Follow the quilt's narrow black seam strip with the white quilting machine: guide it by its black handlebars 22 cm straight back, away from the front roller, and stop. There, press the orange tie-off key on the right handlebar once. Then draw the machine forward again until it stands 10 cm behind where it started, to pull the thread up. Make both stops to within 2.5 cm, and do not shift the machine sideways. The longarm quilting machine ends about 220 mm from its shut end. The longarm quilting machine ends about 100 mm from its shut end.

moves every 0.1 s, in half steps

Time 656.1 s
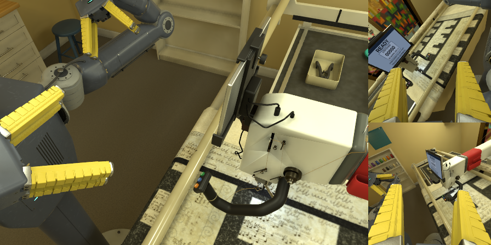C548 R460582316564532570558539428110e445624219 L448606414542544421411539475110e467642501

hold
R496506510500502503500 L513508502503502500500
R487514527498508507500 L531522503507506499500
R479526548497512514500 L555538505514512497500
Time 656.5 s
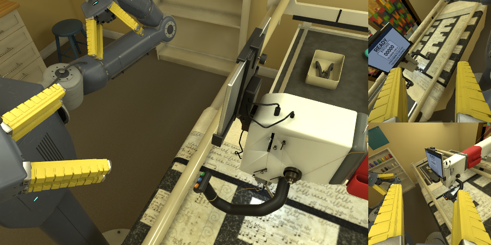C548 R459583319565534568555541427110e446621220 L451608414540546421411540478110e469646500

R475536560494516520500 L572550509517516498500
R476544567491520522500 L582558510520516498500
R479548570490522521500 L589562512520514498500
R486552569487522521500 L590564513518514496500
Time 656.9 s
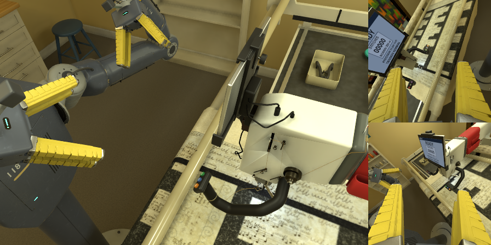C548 R454591332568547557539543419110e450605231 L467619416531555423410543494110e469662497

R493554565485522519500 L592564512518512496500
R504556560484522518500 L593564513517512495500e467544509
R512558555483524517500 L593564513516510496500
R523560550483524517500 L593564513513508496500
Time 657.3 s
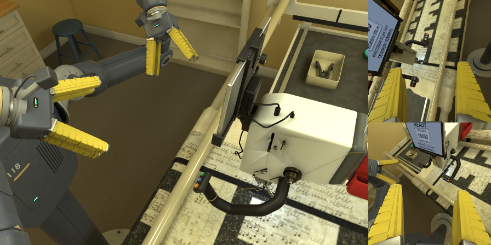C548 R455604346569562537517536408110e454590248 L488634419524564427411544509110e463673498

R532562545481524512500 L593564513513508496500
R540564539480524511500e521478577 L593564513511506497500e481510510
R550562532480524508500 L593562513510506496500e490508504
R559564527479524507500 L594562515509504497500e494506500
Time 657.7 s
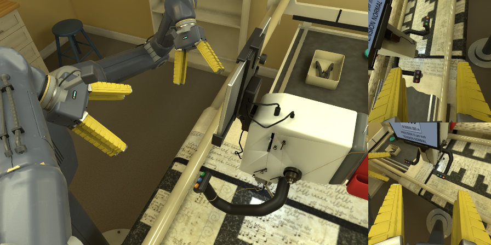C548 R464618354569571515498523403110e458584264 L506647422520569430412544518110e459676500

R565562521479524504500 L592562515507504496500e499502499
R569560517479522501500 L592564515506502497500e504504496
R575558511480522500500 L594564515506502497500e510506490
R573554507482520498500e507492548 L590560513
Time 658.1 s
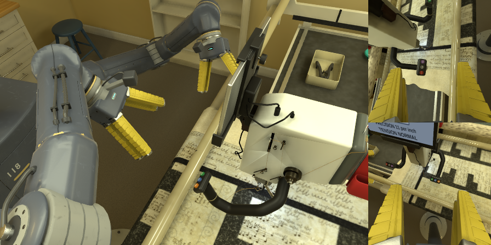C548 R478630357568573493481508402110e461583277 L525660425518571432413544523110e460676499

R569548503483518497500e500486544 L582556513
R558538503487514495500e501490538 L568546513
R547530500492512497500 L554536510
R530518499494508497500 L537522504
